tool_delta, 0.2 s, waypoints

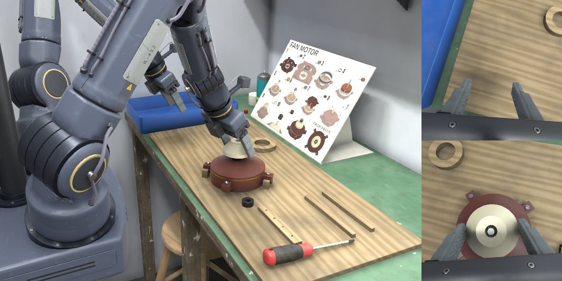R 66 460 997, 37 88 31, 64 0 -77, 75. L -105 434 1238, 39 88 26, 55 0 -84, 58. Base. Camera 568, 0 41 91, 100 0 0

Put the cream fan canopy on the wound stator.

R495500509500500500490 L500501500 B500500501
